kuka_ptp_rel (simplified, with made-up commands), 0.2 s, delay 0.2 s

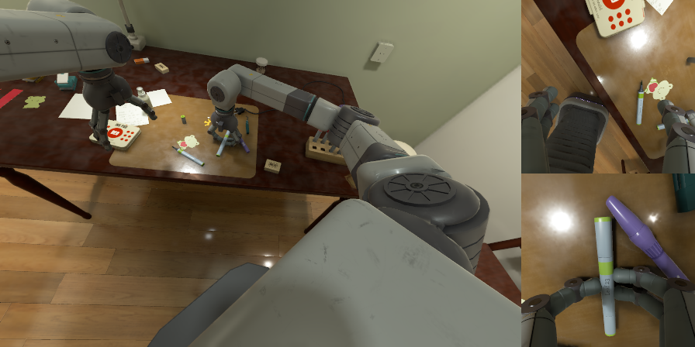R joints 62 53 -54 84 -113 89 -13, 592 -329 -1, 0 1 -100, -80 -60 0, 10, tips 0 -15 129, 12 12 130, -12 12 130. L joints 123 -3 -118 69 121 -73 167, 656 -66 160, 0 0 -100, 26 -97 0, 126, tips 0 73 146, 12 -71 147, -12 -71 147. Torso joints 179. Camera 169 -53 580, 33 -43 -84, -63 -76 14

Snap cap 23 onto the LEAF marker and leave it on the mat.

R: PTP_REL {A1 0.22, A2 0.07, A3 0.69, A4 0.47, A5 0.11, A6 1.14, A7 0.12}
R: GRIP(15.6)
R: SET_thumb({thumb_x 0.0, thumb_y -1.0, thumb_z 0.1})
R: SET_index({index_x 0.0, index_y 1.9, index_z 0.1})
R: SET_middle({middle_x 0.0, middle_y 1.9, middle_z 0.1})
L: PTP_REL {A1 -0.45, A2 -0.94, A3 -0.74, A4 -0.46, A5 0.40, A6 0.78, A7 0.12}
L: GRIP(95.1)
L: SET_thumb({thumb_x 0.0, thumb_y -3.2, thumb_z 0.2})
L: SET_index({index_x 0.0, index_y 7.3, index_z 0.1})
L: SET_middle({middle_x 0.0, middle_y 7.5, middle_z 0.2})
SET_torso({t1 2.4})
